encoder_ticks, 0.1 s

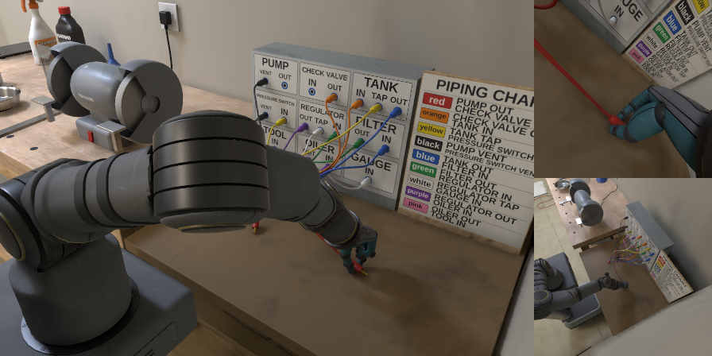R joints 89 60 60 119 53 -28 -101, 453 -226 13, 5 -1 -100, 93 -35 5, 2, tips 12 27 104, 13 47 105, 6 36 58. Torso joints 544. Base. Camera -119 -444 550, 69 51 -51, 59 -81 -1
3064,2733,2730,3402,2655,1728,903,2,12,27,104,13,47,105,6,36,58,544,0,0,2048

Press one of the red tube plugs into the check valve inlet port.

3064,2738,2730,3402,2646,1725,907,0,15,48,96,17,29,96,5,36,56,543,0,0,2048
